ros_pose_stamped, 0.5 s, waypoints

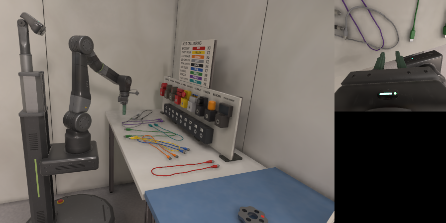R 364 167 923, 0 0 -100, -24 -97 0, 30. Base. Camera 106 -1295 1328, 36 90 -25, 93 -35 7
pose: {position: {x: 0.3639, y: 0.1666, z: 0.9231}, orientation: {x: 0.993, y: -0.121, z: 0.000, w: 0.001}}
gripper: {position: 0.0299}
base: {forward: 0.0000, left: 0.0000, turn_left: 0.000}

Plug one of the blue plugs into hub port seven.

pose: {position: {x: 0.3637, y: 0.1671, z: 0.9845}, orientation: {x: 0.993, y: -0.121, z: -0.001, w: 0.001}}
